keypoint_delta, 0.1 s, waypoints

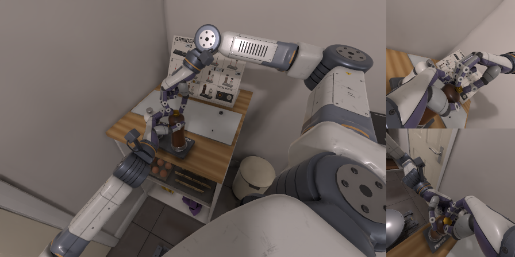R -57 338 402, 2 97 -24, -100 0 -7, 16, tips 15 31 124, 24 62 125, 6 62 126, -10 40 66, -21 39 59. L -58 377 400, 82 9 57, 57 1 -82, 44, tips 16 -15 124, 25 -71 125, 7 -76 125, -10 -43 56, -22 -42 51. Base. Head -37 47. Camera 1411, 0 73 68, 100 0 0

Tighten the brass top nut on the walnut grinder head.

R501501500482500500515500502t503526490i498488496m499486494r500500496l501500497 L499503501491501511507502488t502472494i497512496m499517495r500500500l501501501 B500500500 E498501
